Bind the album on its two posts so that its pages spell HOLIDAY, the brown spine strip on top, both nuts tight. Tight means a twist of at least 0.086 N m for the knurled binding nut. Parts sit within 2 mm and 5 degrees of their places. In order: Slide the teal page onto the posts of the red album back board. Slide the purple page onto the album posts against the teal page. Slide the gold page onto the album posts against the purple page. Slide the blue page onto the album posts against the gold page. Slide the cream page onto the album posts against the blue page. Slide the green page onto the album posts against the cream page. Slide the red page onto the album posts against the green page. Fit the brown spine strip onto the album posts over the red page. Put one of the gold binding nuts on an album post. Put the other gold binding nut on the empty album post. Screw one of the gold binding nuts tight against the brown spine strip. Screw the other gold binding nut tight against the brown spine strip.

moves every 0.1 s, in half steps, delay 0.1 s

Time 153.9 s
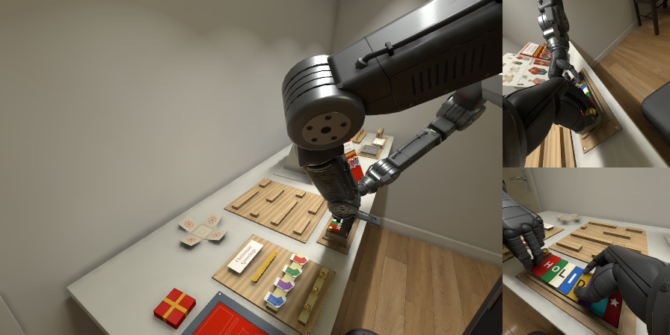C525 R581616411472576442409497541016t513519604i512559605m505536562r492534555l483533550e670535439 L571612384502600504437504422007t514473604i520452605m505454605r492466550l482467545e524512330

Rt488494500 L499498498498606501500e525500553
L497498499497580502500t498487496r500499498l500499499e524512532
Rt488494500 L496498498497540502500t499494499i499504499m500503499r500500499e512514507
L498498497498496501500t500501500i500501500m500501500r500500501l500500501e496516476
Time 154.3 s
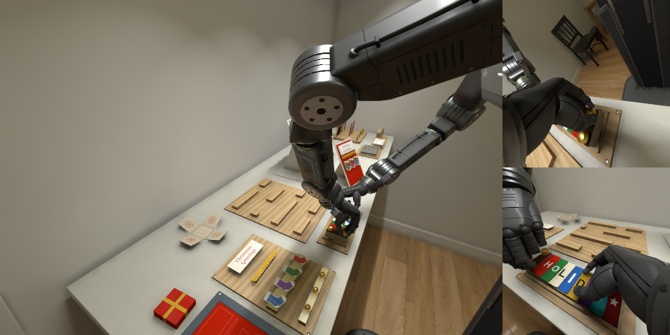C525 R581616411472576442409497541015t514520605i512559605m505536562r492534555l483533550e670536439 L571612384504600501402504479007t514473604i520452605m505454605r492466549l482466544e528510341

L498498497500448500500i500499500m500500499l500501501e480510451
Rt488493499 L499500498500406500500t500502500m500499499r500500501
L500498500502378499500t500502500i500498499m500499499
L502498499502364499500t500503500i500498500m500498500
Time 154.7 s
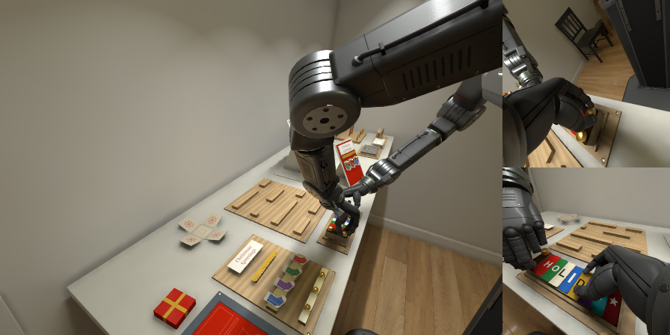C525 R581616411472576442409497541014t514521605i512559605m505536562r492534555l483533550e670536439 L571612384503600501409503458011t514474604i520450606m505451605r492466549l482466544e525512336

Rt489493500 L502496499502358499500t500503500m500498500e496518462
L501498497500356500500i500498500e512570413
L500502493498360501500t499499500i500505500m501504500r500500506l501501506e540614375
L497504488497368502500
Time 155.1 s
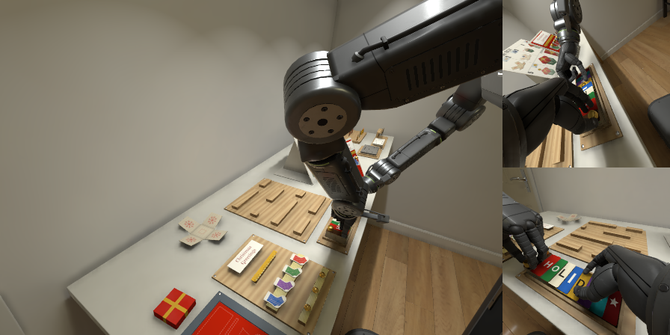C525 R581616411472576442409497541015t514520604i512558605m505536562r492534555l483533550e670536439 L571612386502600505473505404019t513480604i520448605m505449605r492466549l482466544e524514328

L494502487497398502500t500498500
L496502491498440501500i500506500m500501500
Lt500498500i500501499
Lt500494499i499504498m499504498r500500499l500500499
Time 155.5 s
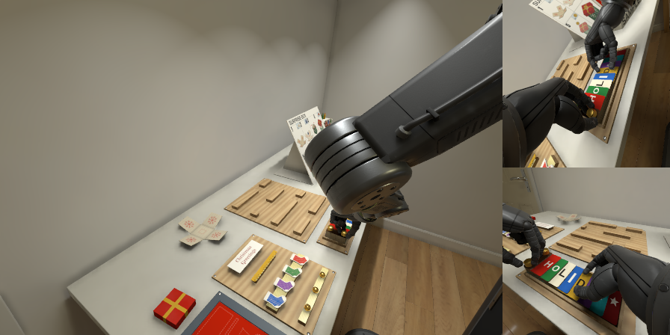C525 R581616411472576442409497541015t514520604i512559605m505536562r492534555l483533550e670536439 L571612384499600503536503407014t513478604i520452606m506452606r492466555l482467550e533530315

Lt501489497i498505497m499506497r500500498l500500498
Lt501486496i498508497m499508496r500500497
L502500496500508500500l501500498
L502498496500522500500i498509497r500500498l501500498
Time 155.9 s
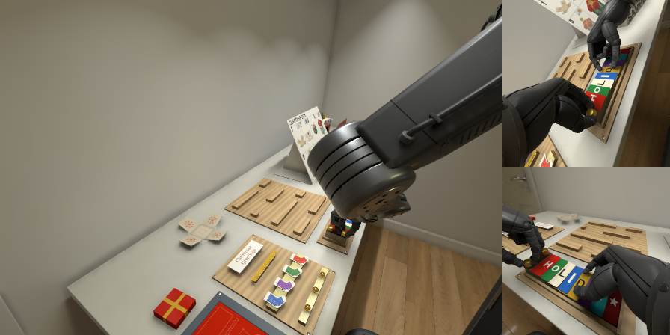C525 R581616411472576442409497541015t514520604i512558605m505536562r492534555l483533550e670536439 L570612384499600504539504408008t513474603i520452605m505454605r492466554l482467549e534531314

L501498497500548500500r500500498
L502498499500580500500r500500498l500500498
L502498499500606500500r500500498l500500498e450426547
Ri501501500 L501498497500624500500
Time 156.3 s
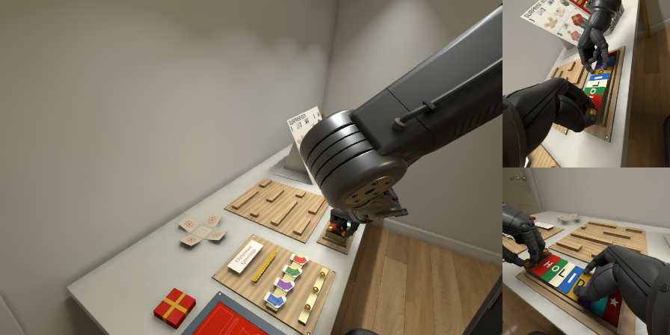C525 R581616411472576442409497541015t514520604i512558605m505536562r492534555l483533550e670536439 L571612384500600504513504401007t513473604i520453605m505454605r492466551l483467546e530526315

L501498497500632500500r500500498l500499498
Rt489494500i500500499 L499498498498636501500
Ri499500500 L499498498498632501500
L499496498498626501500r500499499l500499499e524472587
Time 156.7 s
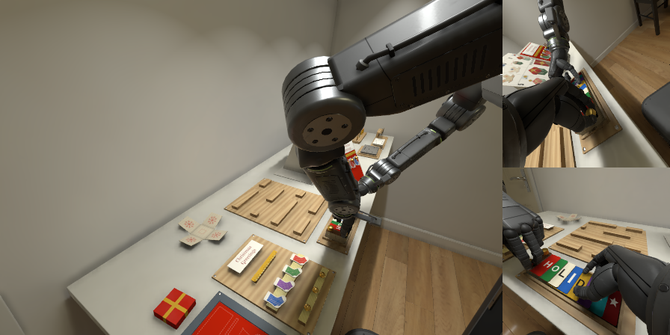C525 R581616411472576442409498541015t514520604i513559605m505536562r492534555l483533550e670535439 L571612384502600504438504422007t513474604i520454605m505454605r492466549l482466544e524512330

L496498498497606499500
L496498498498580501500e524510532
Ri500499500 L496498498498538501500t499494499i499504499m500503499e511514505
L498498497498494501500t500501500i500501500m500501500r500501500e493516476
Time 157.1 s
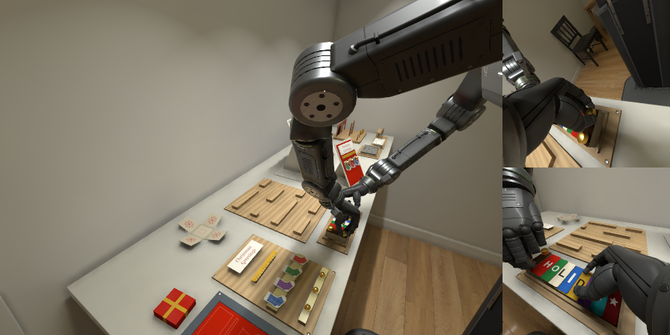C525 R581616411472576442409497541015t514520605i512559605m505536562r492534555l483533550e670535439 L571612384504600501402504479007t514473604i520453605m505454605r492466548l482466543e528509343

L498500497498448501500t500502500i500500499m500500499e479514442
L499500498500406500500t500503500i500500499m500500499
Rt488494499 L502498499502378499500t500503500i499499499m500499499
L503496501503364498500t500503500i499498500m500499499e485486481
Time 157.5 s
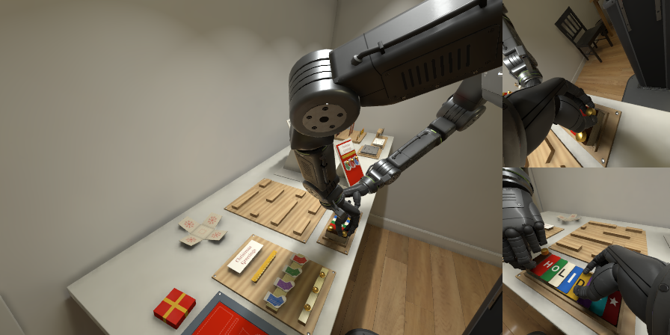C525 R581616411472576442409497541015t514520605i512559605m505536562r492534555l483533550e670536439 L571612384503600501409503458011t513475604i521451605m505452605r492466548l482466543e526512336

L500496500502358499500i499497500m500498499e495520460
L499498498500356500500e514572412
Rt489494500 L497502492497360502500t500499500i500505500m501503501r499500508l500502507e536604390
L497504488497370502500i500505500m501503501e556606410
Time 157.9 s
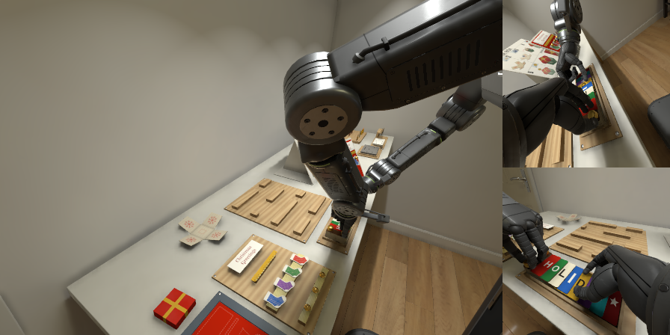C525 R581616411472576442409497541015t514520604i513558605m505536562r492534555l483533550e670536439 L571612386502600505473505404018t513480604i520448605m505450604r492466548l482466543e524514328

Rt489495500i500501500 L497502488497398502500i500505500m500503501e552580449
L498502494499440503500i500506500m499500500r500499502e533544478
Lt500496500i499503499m500503499r500499500
Lt500491498i498505497m500505497r500500498l501499498
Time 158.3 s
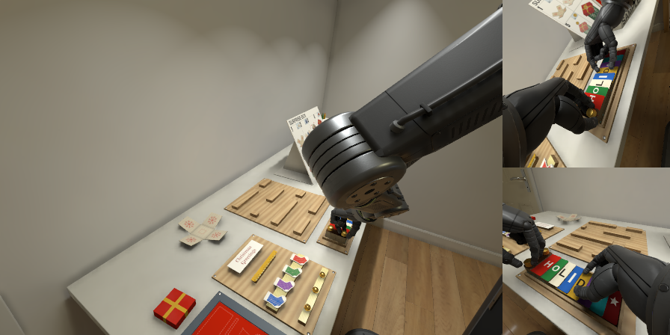C525 R581616411472576442409497541015t514520604i513559605m505536562r492534555l483533550e670536439 L571612384499600503536503407014t513478604i521452606m505451606r491467556l482468550e532529317

L499500496500506500500t501486496i498507496m500507496r500500497
L499500496500522500500m499507497
L501498497500550500500i498508497r500500498l500500498
L501498497500580500500t500490497r500500498e464454507
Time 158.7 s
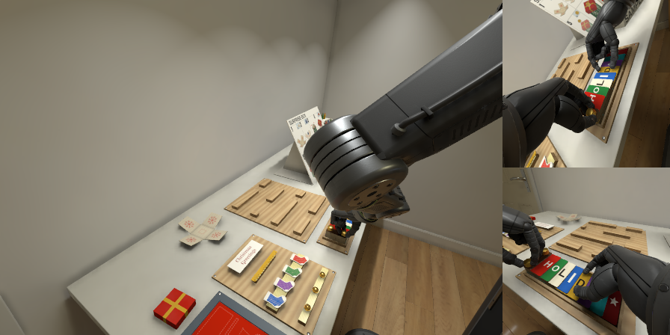C525 R581616411472576442409497541015t514520604i513559605m505536562r492534555l483533550e670536439 L571612384499600503534504406008t514473603i520453605m505453605r491466553l482467548e532529316

L501498497500606500500r500500498l500500498
L501498497500624500500m500505497r500500498l501500498
L499498498500634500500
L499498498499636498500t499490497r500500498l500499498
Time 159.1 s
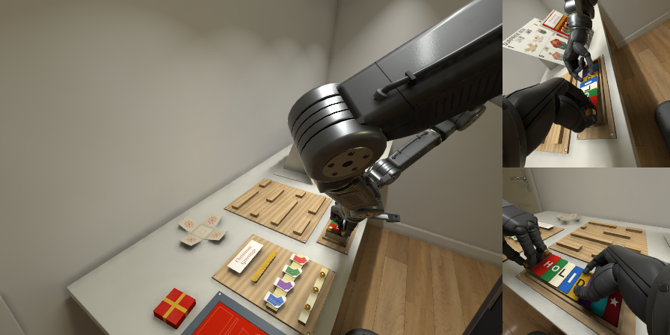C525 R581616411472576442409497541015t514520604i513559605m505536562r492534555l483533550e670535439 L571612384500600504475504403007t514474603i519453605m504454605r492466551l482467546e525519321

L498496497497632499500e509446604
L499496498498624501500
L496498498498606501500i499507497m500504498r500499498l500499499e526498557
L496498498498580501500e524510532
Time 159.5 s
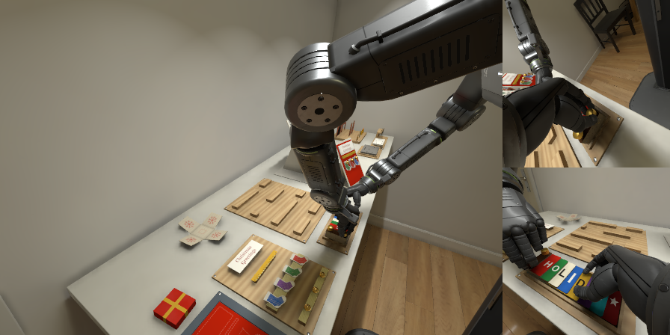C525 R581616411472576442409497541015t514520604i513559605m505536562r492534555l483533550e670536439 L571612384503600503412504452008t514474604i519453605m504454604r492466549l482466544e526509338

Rt488495500 L496498498498540501500t499494499i500504499m500502499r500500499e511514505
L497498499498496501500t500501500i500501500m500501500r500501501l500501501
L499498498500448500500t500502500i499500500m500500499
L499498498500406500500t500503500i499499499m500499499
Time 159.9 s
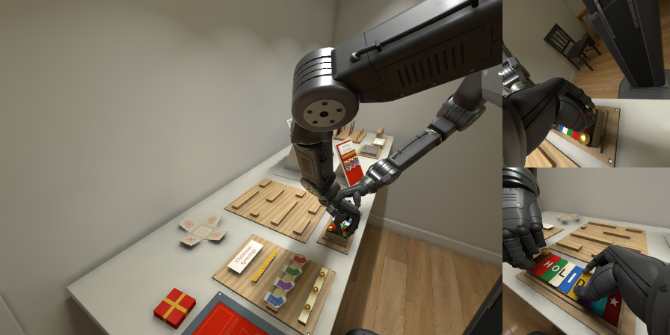C525 R581616411472576442409497541015t514520604i513559605m505536562r492534555l483533550e670536439 L571612384503600501402503482009t514473604i520452606m504453605r492466548l482465544e528511341

L499498498500378500500t500503500i499498499m500498499
L500498500502364499500t500503500i499498500m500498500
L502498499502358499500i499497500m500498500e496538428
L501498497502356499500t499500500i500496500m500496500r500500501l501500501e520586389
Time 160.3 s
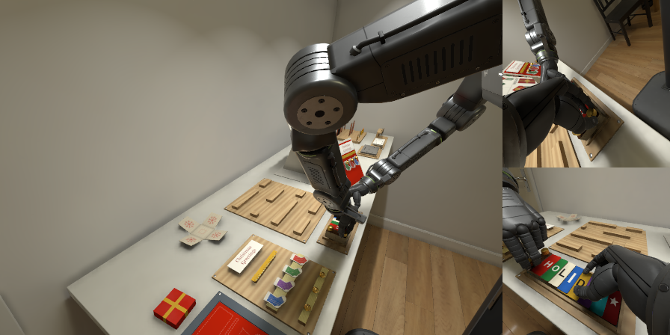C525 R581616411472576442409497541015t514520604i513559605m505536562r492534555l483533550e670536440 L571612385503600503434504425014t514477604i519450605m504451604r492467549l482466544e524510334

L499500491498362501500t499500501i501505500m501503501r500500507l501501506e547612375
L497502488497370502500i501504500m501503501e565610402
L496502491497398502500i501505500
L498502494498440501500i500506500m500501500l500500501
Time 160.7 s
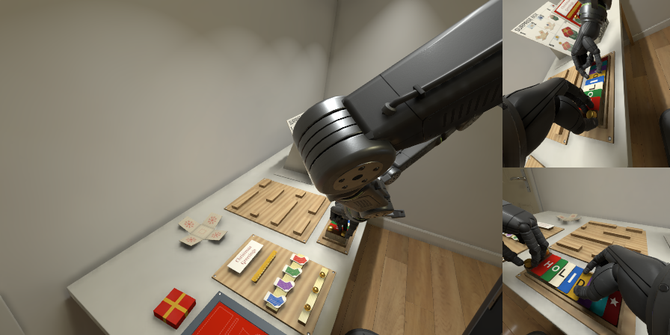C525 R581616411472577442409497541015t514520604i513559605m505536562r492534555l483533550e670535439 L571612385500600504514504401015t513479605i520451606m505451605r492467554l482467549e530526316

Lt500495499i500502499m500502499
Lt501491498i499504498m500504498r500499498l500500499
Rt488494500 Lt501486496i498506497m499507497r500500497l500500498
Lt501486496i498507497m499507497l501500498
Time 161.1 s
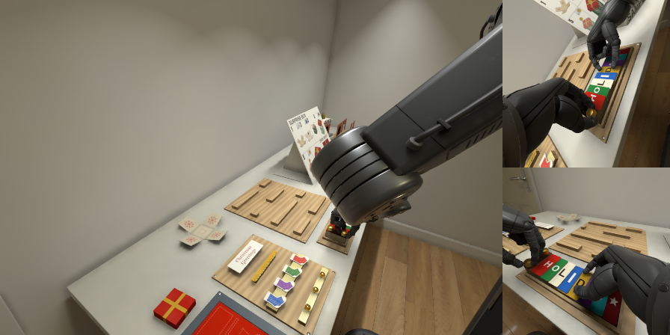C525 R581616411472576442409497541015t514520605i513559605m505536562r492534555l483533550e670536439 L571612384499600503539503408011t513475604i521452606m506452605r492466555l482467550e535532313

L501498497500508500500i498509497m499508497r500500498l501500498
L501498497500522500500r500500498l501500498
L499498498500548500500r500500498l500500498
Rt488493499 L499498498500580500500r500500498l500500498e453444526
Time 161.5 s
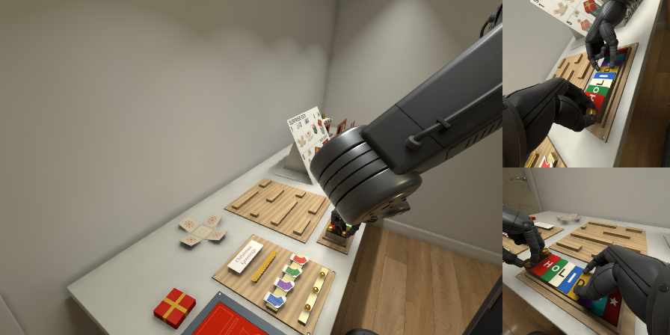C525 R581616411472576442409498541015t514521605i513559605m505536562r492534555l483533550e670535440 L571612384499600503534503406007t513473604i520453605m504453605r492466552l483467547e534531313

L502498499500608500500r500500498l500500498
L502498499500626500500e449408582
L499498498500634500500t500488496i498507497r500500498l500500498
L499498498499634498500
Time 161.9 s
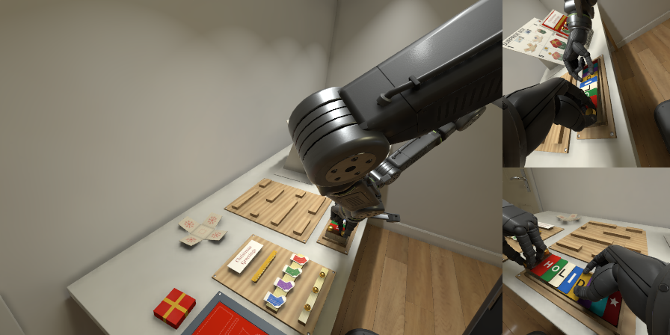C525 R581616411472577442409498541015t514520604i513559605m505536562r492534555l483533550e670536440 L571612384500600504475504403007t513473604i520454605m504454605r492467550l482467545e525520320

L499498498499630498500
Rt489495500 L499496498499626498500e526468593
L497496499498608501500t499487496m501505497r500499499l500499499e529492562
L496498498497580502500
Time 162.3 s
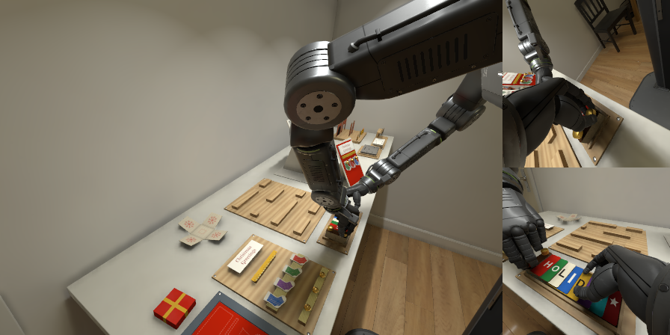C525 R581616411472576442409498541016t514520604i513559605m505536562r492534555l483533550e670536439 L571612384504600503412505452007t514474604i520454605m504455605r492467549l482467544e526509339

L496498498497540502500t499493498i499503499m500503499e511510509
L498498497498496501500t501501500i500501500m499502500r500501501l500501501e493512478
L499498498500448500500t501502500i500500499m499501499e478508452
L499498498501406502500t501503500i500499499m499500499
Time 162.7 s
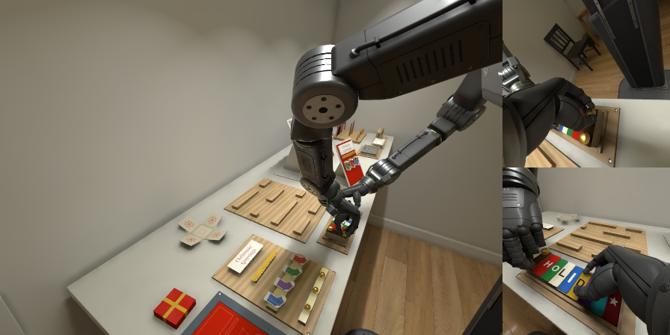C525 R581616411472576442409497541015t514520604i513559605m505536562r492534555l483533550e670536439 L571612384503600500402503482008t513473604i520452606m505452606r492466548l482466543e528510342

L500498500500378500500t500503500m500499499
L500498500502364499500t500503500i499498500m500498499
L502498499502358499500t500504500i499497500m500497500e496540428
L501500497503358501500t500502500e519586387
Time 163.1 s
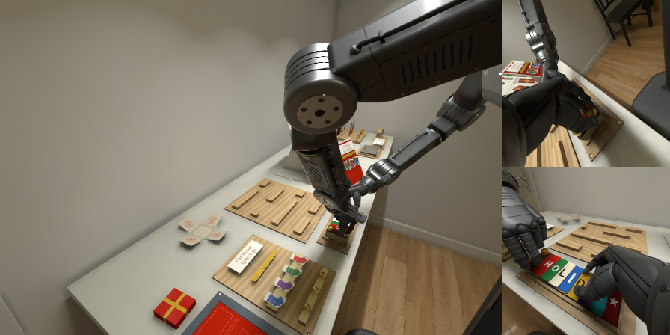C525 R581616411472576442409497541015t514520604i513559605m505536562r492534555l483533550e670535439 L571612385503600502434504425014t514477604i520451605m504451605r492467549l482467544e524510334

L499502491498362501500t499498500i500504500m501503500r500499507l501500506e546614377
L495502489497370502500t499498500i500504500m501504500e565610402
L495502489497398502500i500504500m501504500l500500505e560580446
L498502494498440501500i500504500
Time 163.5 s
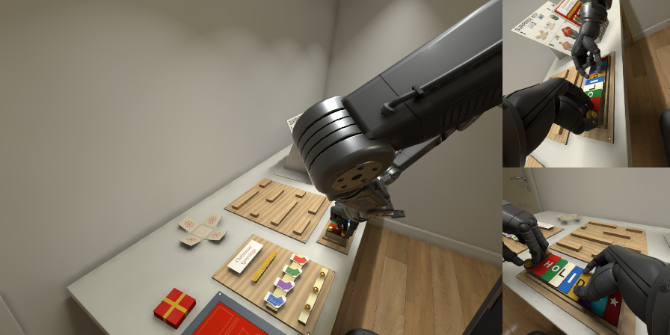C525 R581616411472577442409497541015t514520604i513559605m505536562r492534555l483533550e670535440 L571612385500600504514504401014t513478604i520451605m505452605r492467554l482468549e530526316

Lt500497500i500501500
Lt501492498i499503498m500503498r500500499l500500499
L501500494501508502500t501487497i498505498m499506497r500500497l501500498
L502500496501524502500t501486496i498506497m499507496
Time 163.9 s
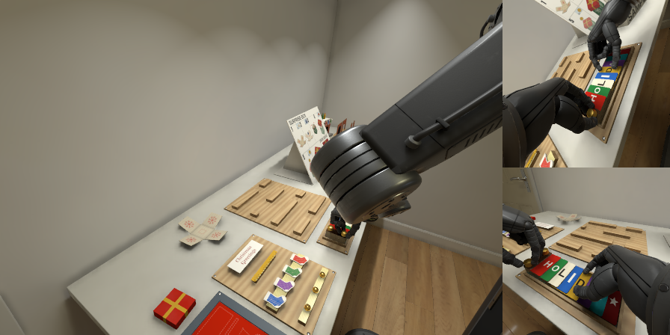C525 R581616411472576442409497541015t514520604i513559605m505536562r492534555l483533550e670536439 L570612384499600503539503408011t513476604i520452605m506452605r492466556l482467550e535532313

L501500497500550500500i498508498l501500498
L499500498500580500500t501489497i499509497r499500498l501500498e453444526
L501498497500606500500i499508497r499500498
L501498497500624500500t500489497r500500498l500500498
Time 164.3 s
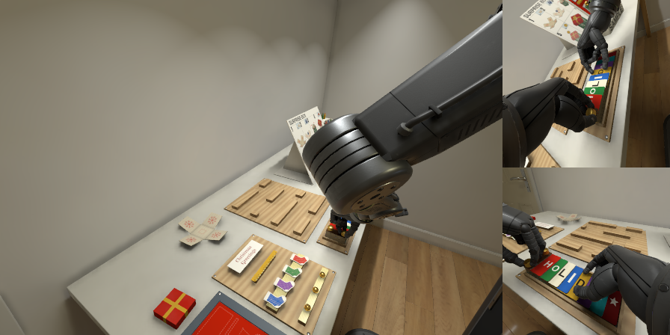C525 R581616411472576442409497541015t514520604i513559605m505536562r492534555l483533550e670536440 L571612384499600504513504401008t513473604i520453605m505453604r492466553l483467547e530527314

L499498498499634498500r500500498l500500498
L499498498499636498500
Rt488495499 L499496498497632499500m500506498r500500498l500500498
L499496498498624501500e524468592
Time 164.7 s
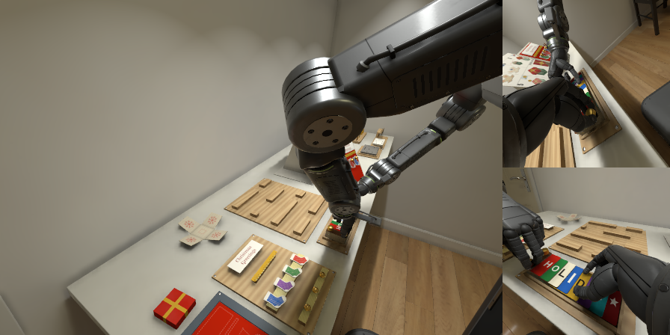C525 R581616411472577442409498541015t514520604i513559605m505536562r492534555l483533550e670536440 L571612384502600504437504422007t513473604i520454605m505454604r492466550l483467545e524512330

L497496499498606501500
L496498498498580501500t499487496i498506498r500499498l500499499e525510534
L496498498498540501500t499494498i499503499m500503499r500500499l500499500e511514505
Ri500499500 L496498498498496501500t500501500i500501499m500501499r500500501l500500501
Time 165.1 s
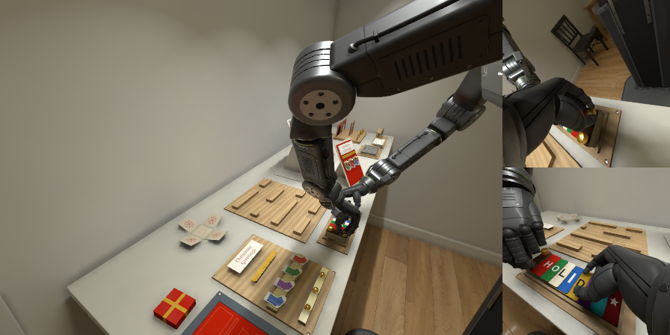C525 R581616411472576442409497541015t514520604i513559605m505536562r492534555l483533550e670536439 L571612384504600501402504479007t514473604i520453605m505453605r492466549l482467544e528509343

L499498498500448500500t500502500i500500499m500500499l500501501e480508456
L499498498500406500500t500503500i500500499m500499499r500500501
Rt488496500 L499498498502378499500t500503500i500499500m500499499
L500498500502364499500t500503500i500498500m500498500
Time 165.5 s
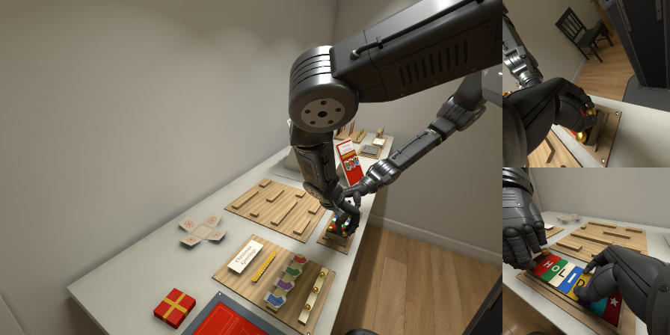C525 R581616411472576442409497541015t514520604i513559605m505536562r492534555l483533550e670536439 L571612384503600501409503458011t514475604i520451605m505451605r492466549l482467545e526510337

L502498499502358499500t500503500i500497500m500497500e495536434
L502498499500356500500t500501500i500495500m500496500r500500501l500500501e517582395
L500500493498362501500t499499500i499503500m500504500r500500506l500500506e545612379
L497502488497370502500t500498500i499503500m500504500
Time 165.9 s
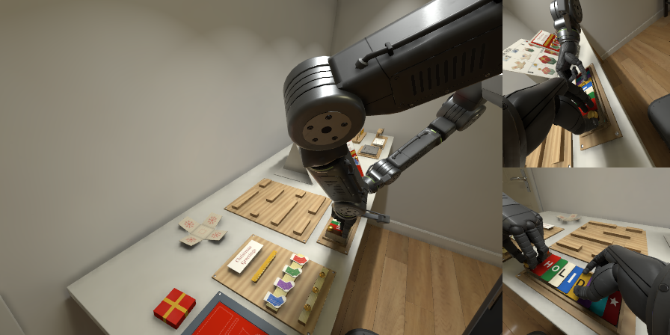C525 R581616411472576442409497541015t514520604i513558605m505536562r492534555l483533550e670536439 L571612386502600505473505404020t513480604i520448605m505448605r492466549l482468545e525516326

L495502489497398502500
L497502492498440501500i500504500m500504500
Lm501500500
Lt500496500i500501500m500502499l501500499
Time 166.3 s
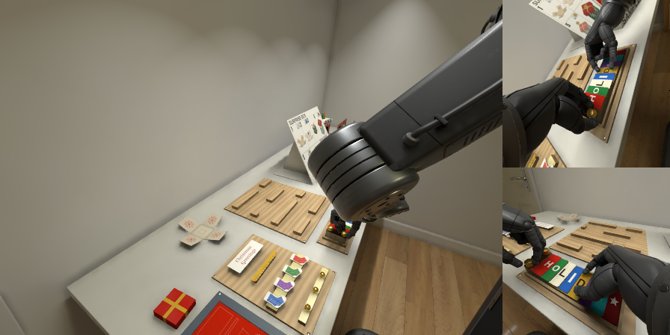C525 R581616411472576442409497541014t514521604i513558605m505536562r492534555l483533550e670536439 L571612384499600503537503407015t513478604i520450605m505451605r492466555l482468550e534531313

Lt501490498i499502499m500504498r500500498l501499498
Lt501486496i499505497m499506496l501500498
Lt501488496i499506497m499506497r500500497l501500498
L502500499500508500500t501488497i498508498m499508497l500500498
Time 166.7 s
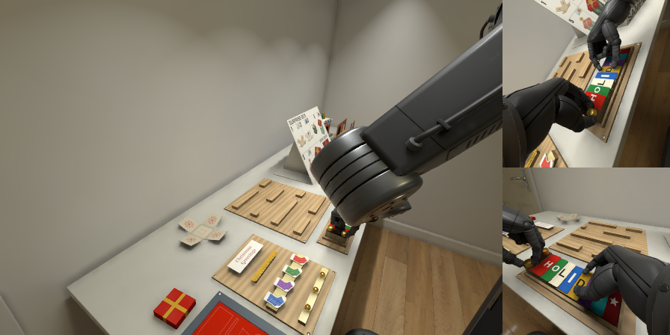C525 R581616411472576442409498541014t514520604i513558605m505536562r492534555l483533550e670536439 L570612384499600503539503408009t513473604i520451605m505452605r492466554l482467549e535532313

L502498499500522500500i498508498r500500498l500500498
L502498499500548500500r500500498l500500498e468466514
L502500499500580500500r500500498l500500498
L502500499500606500500r500500498e446424552
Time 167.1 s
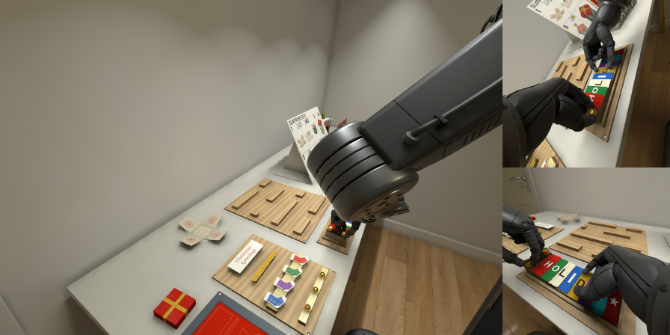C525 R581616411472576442409498541014t514520604i513558605m505536562r492534555l483533550e670536440 L571612384499600503526503404008t513473604i520451605m504454605r492466551l482467546e532529313

L502498499500624500500t500489496m501506497r500500498l500499498
L500498500499632498500
L499498498499634498500
L499498498499630498500t500488496r499499499l500499499
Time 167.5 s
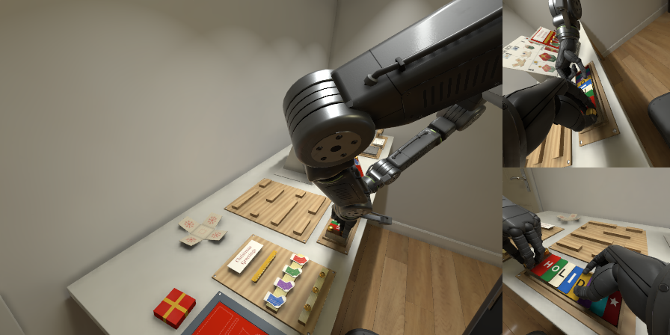C525 R581616411472577442409498541015t514520604i513558605m505536562r492534555l483533550e670536440 L571612384501600504455504411008t513473604i520452605m505454605r492466549l482466544e524515325

L500496500500624500500e525470589
L499498498498606501500e529496558
L498498497498578501500
L498500497498538501500t499494498i499504498m500503498e512512511
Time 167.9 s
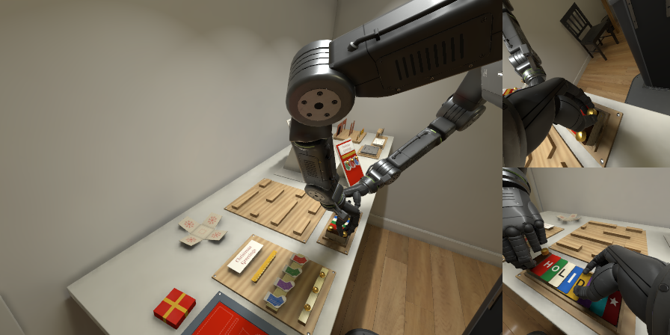C525 R581616411472576442409498541015t514520604i513558605m505536562r492534555l483533550e670536439 L571612384504600502405504468008t514473604i520452605m505453605r491465548l482466543e527509341

L499498498498494501500t500501500i500501500m500501500e495514477
Rt488495500 L501498497500448500500t500502501i500500499m500500499e480512451
L501498497500406500500t500503501i500499500m500500499
L502498499502376499500t500503500i499498500m500499499
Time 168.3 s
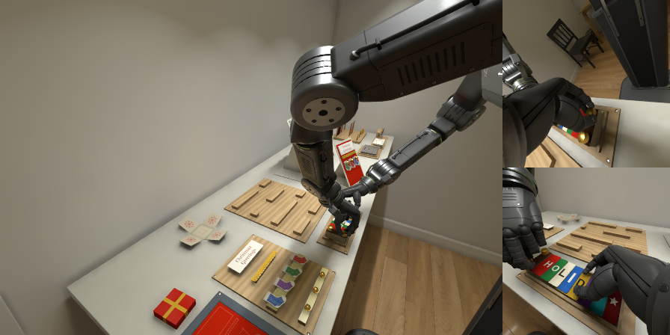C525 R581616411472576442409497541015t514520604i513558605m505536562r492534555l483533550e670536439 L571612384503600501404503473011t513474604i520450606m506451606r491465548l482465543e527511340

L503498501502362499500t500503499i499498500m500499499
L503498501502356499500i500497500m500498500e496538433
L502498499502356499500t501500500i500496500m500496500r500500501l500500501e518586390
L498500494498360501500t500500501i501505500m500504501r500501507l500502507e544614375
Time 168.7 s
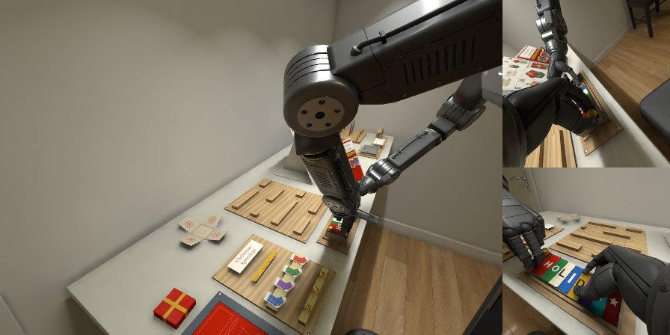C525 R581616411472576442409498541015t514520605i513558605m505536562r492534555l483533550e670535439 L571612385502600504452504412017t513478604i519448605m506450605r491465548l482465543e524512331

L495502489497368502500t500499500i500505500m500505500
L495502489498396501500t499500500i500506500
L497502492500438500500i500506500r500500502
Rt489494499 Lm500501499
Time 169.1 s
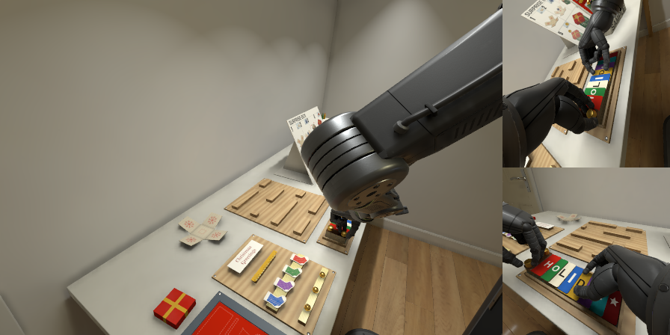C525 R581616411472577442409497541014t514521605i513558605m505536562r492534555l483533550e670535440 L571612384499600503529503404015t513479604i520451606m506451606r491466555l482468550e533530314

Lt500495499i499503498m499504498l501500500
L499500496501506502500t501489498i498504497m499506497r500499498l501499498
L499500496500520500500t501485496i498506496m499508496r500500497e484484508
L499500496498548501500l501500498
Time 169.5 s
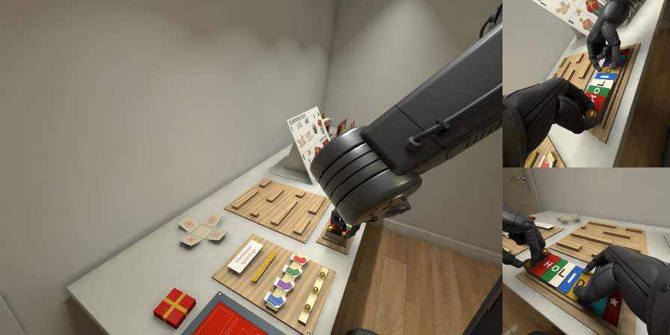C525 R581616411472576442409498541015t514520604i513558605m505536562r492534555l483533550e670536439 L571612385499600504537504407010t513476604i520453605m505452605r491466555l482467550e535532313

Ri500501500 L501498497498578501500t501489497i498508498m500508497r500500498l500500498e454442528
L501498497500606500500i498508497r500500498
L501498497500624500500r500500498l500500498e451412575
Rt488496500 L501498497499632498500t500489497r500500498
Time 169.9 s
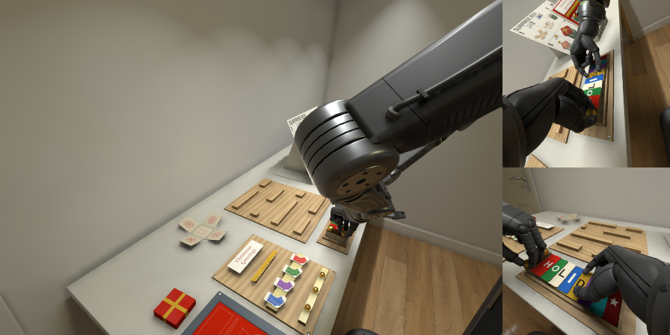C525 R581616411472576442409497541016t514519604i513559605m505536562r492534555l483533550e670535439 L571612384500600504495504400008t514474604i520454605m505453605r492466552l482467547e528523317

L498498497499634498500
L498496497499630498500i499506498r500500498l500499498
L499496498500624500500e524470587
Rt488496500 L496498498498604501500e527494559
